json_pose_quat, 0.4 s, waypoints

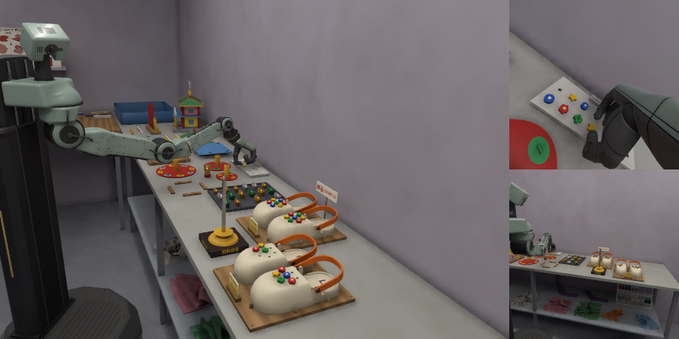R 675 598 24, 0 0 -100, 86 51 0, 13, tips 22 33 129, 23 79 131, 8 52 89, -13 48 80. Base. Camera 883 -1312 667, -8 94 -33, 99 9 4
{"arm": {"position": [0.675, 0.598, 0.024], "rotation": [0.000, 0.496, 0.868, 0.002], "gripper": 0.013, "thumb": [0.022, 0.033, 0.129], "index": [0.023, 0.079, 0.131], "middle": [0.008, 0.052, 0.089], "ring": [-0.013, 0.048, 0.080]}, "base": [0.000, 0.000, 0.000]}

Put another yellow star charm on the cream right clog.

{"arm": {"position": [0.674, 0.598, 0.016], "thumb": [0.022, 0.034, 0.129], "index": [0.023, 0.078, 0.131], "middle": [0.008, 0.053, 0.089], "ring": [-0.013, 0.049, 0.079]}}
